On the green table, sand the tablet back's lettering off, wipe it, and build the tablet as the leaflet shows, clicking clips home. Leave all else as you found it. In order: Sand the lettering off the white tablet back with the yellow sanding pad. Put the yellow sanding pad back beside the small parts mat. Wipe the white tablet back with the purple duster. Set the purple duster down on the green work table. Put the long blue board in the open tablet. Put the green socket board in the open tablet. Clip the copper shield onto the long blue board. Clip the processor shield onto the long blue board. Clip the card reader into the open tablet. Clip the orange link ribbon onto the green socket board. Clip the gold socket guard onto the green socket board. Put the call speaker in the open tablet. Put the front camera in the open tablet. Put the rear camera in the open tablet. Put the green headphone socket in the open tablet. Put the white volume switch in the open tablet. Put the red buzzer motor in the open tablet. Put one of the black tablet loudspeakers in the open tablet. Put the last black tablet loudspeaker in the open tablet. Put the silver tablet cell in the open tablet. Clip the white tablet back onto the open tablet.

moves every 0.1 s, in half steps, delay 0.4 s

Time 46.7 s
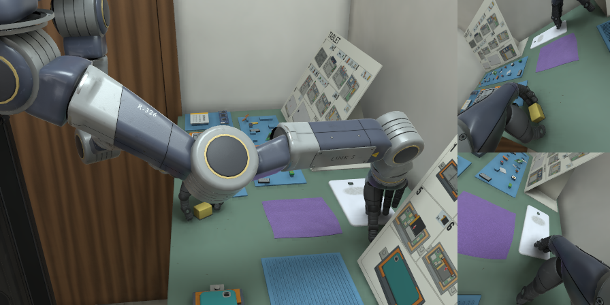C526 R570637442498599487525514596096t515488623i521606624m504607625r487607622l472604602e498578394 L485639461501600501422502438051t515486624i524421625m506420625r490459561l478460555e420618502

L500492500
Rm500496501 L500476500
L503456500
L506438501500502500500
L529442497500510500500
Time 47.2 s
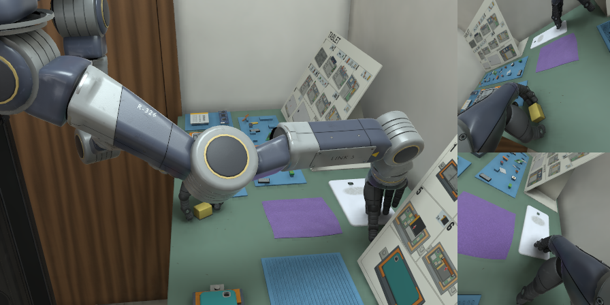C526 R570637442498599487525513596096t515488623i521606624m504606626r487607622l472604602e498578393 L485639461501600501422502438050t515486624i524421625m507420625r490460566l479461559e420618502

L567466494500520500500
L600486492500530500500
L616496492498536501500
L620500491500538500500
L623500492499538498500
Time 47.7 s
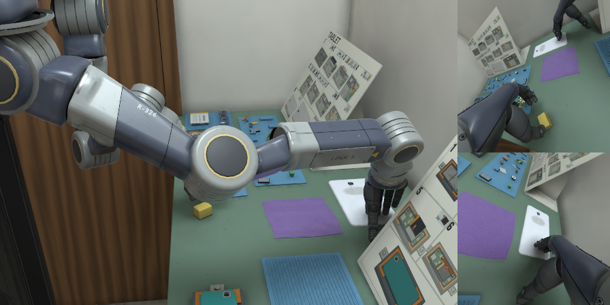C526 R570637442498599487525513596096t515488623i521606624m504606625r487607622l472604602e498578394 L490627460501600501418501442050t515486624i524421625m507420625r490460566l478461560e421618494

L620502491499538498500
L612506491499536498500
L587520493499528498500e546480475
L551538496499516498500e518492493
L522552498
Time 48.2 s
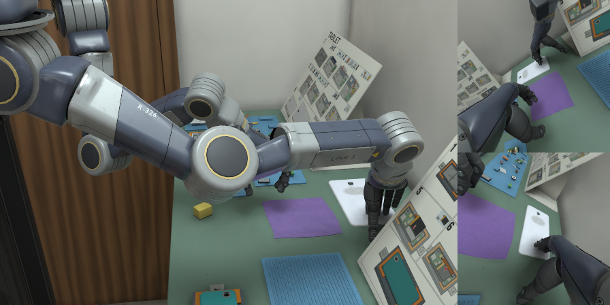C526 R570637442498599487525513596096t515488623i521606624m504606625r487607622l472604602e498578394 L521625458499600500404499473050t515486624i524421625m507420625r490460566l478461560e432614479

L504560499499502498500
L498552501
L498534501
Rm500497502 L499518498499500498500
L499508498
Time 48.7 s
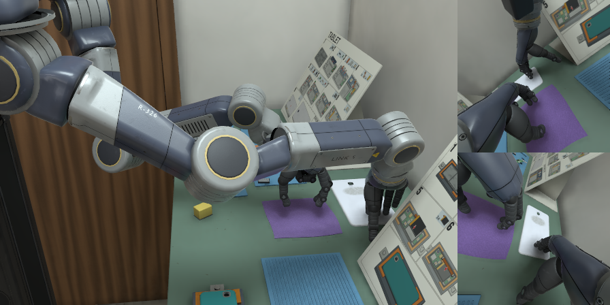C526 R570637442498599487525513596096t515488623i521606624m504606625r487607622l472604602e498578393 L538634457499600500401499490050t515486624i524421625m507420625r490460566l478461560e442609474

hold
Li499500500
hold
Lt500495500i500505500m500505500
L500504500
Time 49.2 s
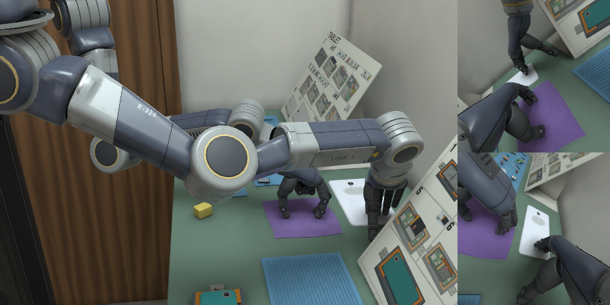C526 R570637442498599487525513596096t515488623i521606624m504607625r487607622l472604602e498578393 L538640457500600500400500490050t515486624i524421625m506421625r490460566l478461560e439611476

hold
Rm500496501 L498504501t500496500i500504500m500505500
Lt500496500i500504500
Li500504500m500505500
L497502500t500496500i500504500m500505500
Lt500496500i500504500m500505500
Lt500496500i500504500m500505500
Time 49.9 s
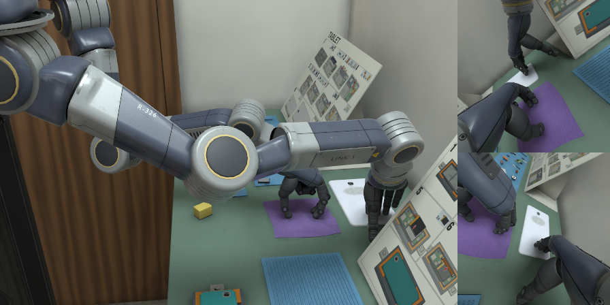C526 R570637442498599487525513596096t515488623i521606624m504607625r487607622l472604602e498578393 L538640457500600500400500490040t515482624i524427625m506427625r490460566l478461560e440611476

Rm500496502 Lt500496500i500504500m500505500
Lt500496500i500504500m500505500
Lt500496500i500504500m500505500
Rm500496503 Lt500495500i500504500m500505500
Lt500495500i500505500m500505500
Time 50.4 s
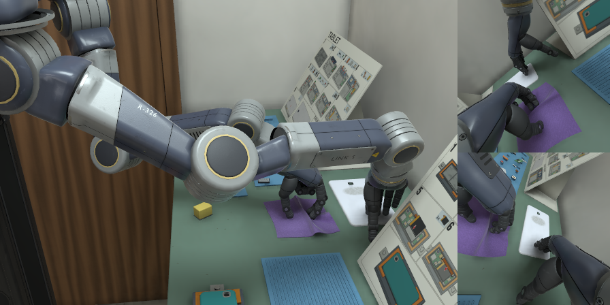C526 R570637442498599487525514596096t515488623i521606624m504607625r487607622l472604602e498578394 L538640457500600500400500490029t515478624i524433625m506435625r490460566l478461560e440611476

Lt500495500i500505500m500505500
Lt500495500i500505500m500505500
Lt500494500i500505500m500505500
Lt501494500i500505500m500506500
Rm499496501 Lt501494500i500505500m500506500
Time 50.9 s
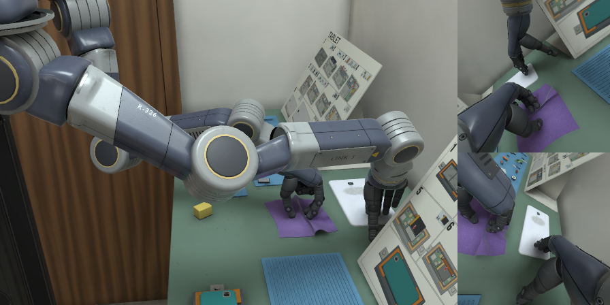C526 R570637442498599487525513596096t515488623i521606624m504607626r487607622l472604602e498578393 L537640457500600500400500490017t515472624i524439625m506442625r490460566l478461560e440611476

Lt501494500i500506500m500506500
Lt500493500i500506500
Lt500493499i499506498
Rm500496502 L498504501t500493499
Lt502482494i498507498m498509495r500500499l500499499
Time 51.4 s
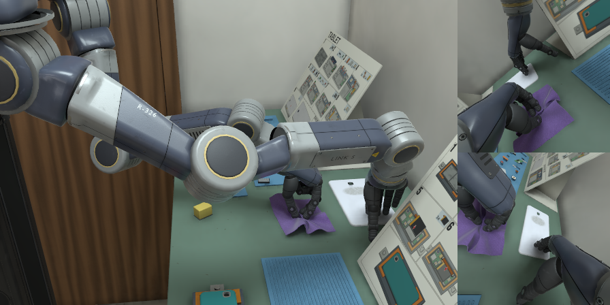C526 R570637442498599487525513596096t515488623i521606624m504606625r487607622l472604602e498578393 L538640457500600500400500490003t515466625i524447626m507450626r490460566l478461560e440611476

Lt504469486i496512495m497515491r500500497l501500497
Lt505460477i494517491m497521486l501499497
Lr500500497
Lt505464480i494513493m497519487r500500497l501499498
Li494515492l500500498
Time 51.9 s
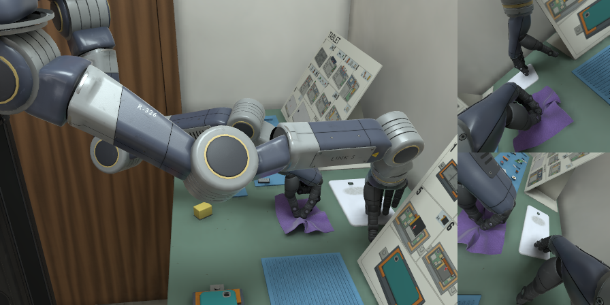C526 R570637442498599487525513596096t515488623i521606624m504606625r487607622l472604602e498578394 L538640457500600500400500490000t515462625i524453625m506452626r490460566l478461559e440611476

Lr500500497l500500498
Ll500500498
Lt506465480r500499497l500499498
L500502500l500499498
L500488500r500499498l500499498
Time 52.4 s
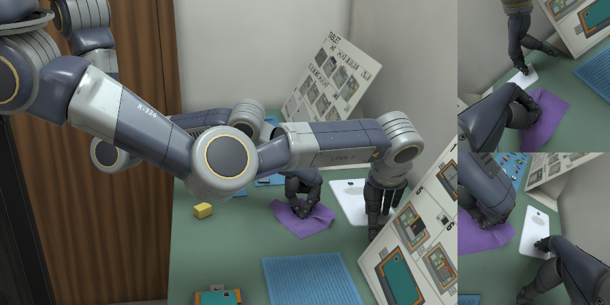C526 R570637442498599487525513596096t515488623i521606624m504607625r487607622l472604602e498578393 L538640457500600500400500490000t515457623i523455624m506452626r490460561l479460555e440611476

L498470501r500499498
L500446500m497520487l500499499
L501428502r500499499
L515428509r499499499
L532442517t505467480
L562466534
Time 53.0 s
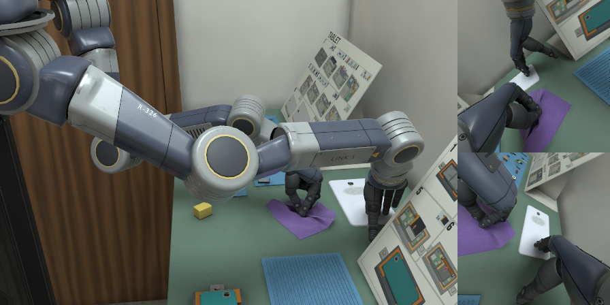C526 R570637442498599487525513596096t515488623i521606624m504606625r487607622l472604602e498578393 L538637457500600500400500490000t515456623i524455624m506452626r490459557l478459552e440611476

L589486551
L604496560r500499500
L608498561
L608500561e585444515
L605502558
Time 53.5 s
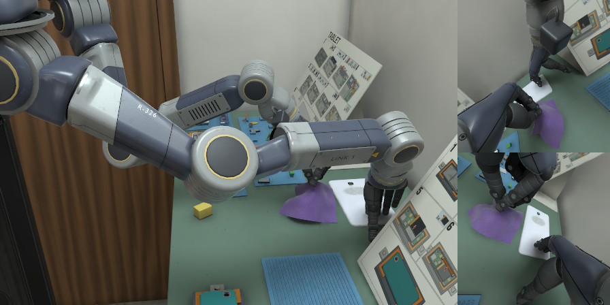C526 R570637442498599487525513596096t515488623i521606624m504607625r487607622l472604602e498578393 L545621461500600500400500490000t515454623i524454624m506451627r489457556l478458551e450605470

L594508554
L575516550
L535532533
L496542514
L484532503
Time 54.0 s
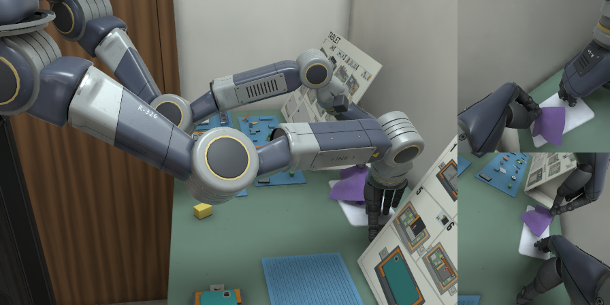C526 R570637442498599487525513596096t515488623i521606624m504606625r487607622l472604602e498578393 L574621477499600500400499491000t515454623i524454624m506451627r490457556l478458551e473590474

Rm499497501 L492512499
hold
hold
L500526500
Rm500497502 L499550498
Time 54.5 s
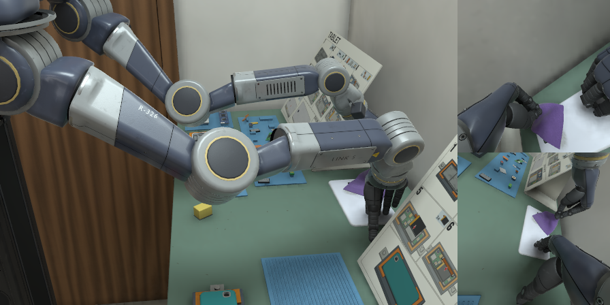C526 R570637442498599487525513596096t515488623i521606624m504606625r487607622l472604602e498579393 L582628484500600500400500491000t515454623i524454624m506451627r490457556l478458551e479587480

L496552498
L493540498
L476524496
L458512496
L442512496
